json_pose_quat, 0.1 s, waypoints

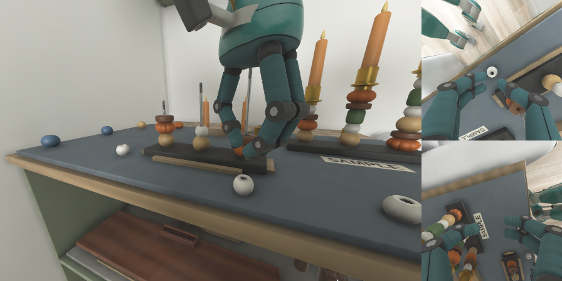R 317 -377 173, 1 -1 -100, -80 60 -1, 36, tips 0 -27 129, 12 26 130, -12 26 130. L 348 -62 83, -1 0 -100, 88 47 0, 16, tips 0 17 142, 12 -16 144, -12 -16 144. Base. Head -4 16. Camera 185 -6 131, 96 -7 -27, -7 -100 0
{"right": {"position": [0.317, -0.377, 0.173], "rotation": [0.001, -0.446, 0.895, -0.005], "gripper": 0.036, "thumb": [0.000, -0.027, 0.129], "index": [0.012, 0.026, 0.130], "middle": [-0.012, 0.026, 0.130]}, "left": {"position": [0.348, -0.062, 0.083], "rotation": [0.003, -0.513, -0.858, 0.001], "gripper": 0.016, "thumb": [0.000, 0.017, 0.142], "index": [0.012, -0.016, 0.144], "middle": [-0.012, -0.016, 0.144]}, "base": [0.000, 0.000, 0.000], "head": [-0.069, 0.273]}

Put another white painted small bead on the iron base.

{"right": {"position": [0.318, -0.377, 0.173], "rotation": [-0.001, -0.447, 0.894, -0.001]}, "left": {"gripper": 0.029, "thumb": [0.000, 0.025, 0.145], "index": [0.012, -0.024, 0.146], "middle": [-0.012, -0.024, 0.146]}}
